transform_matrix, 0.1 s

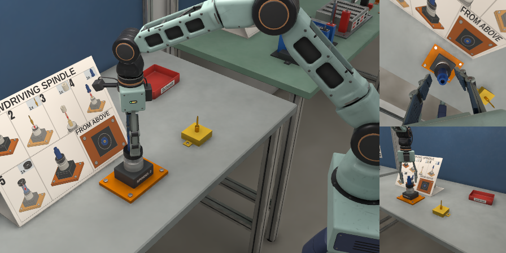R 620 -42 141, 0 0 -100, 41 -91 0, 70. Camera 259 983 977, 16 -79 -59, -97 -22 3
matrix: 0.910 0.414 0.002 0.620 0.414 -0.910 -0.001 -0.042 0.001 0.002 -1.000 0.141; gripper: 0.070

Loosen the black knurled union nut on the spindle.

matrix: 0.844 0.537 0.002 0.622 0.537 -0.844 -0.001 -0.041 0.001 0.002 -1.000 0.129; gripper: 0.066
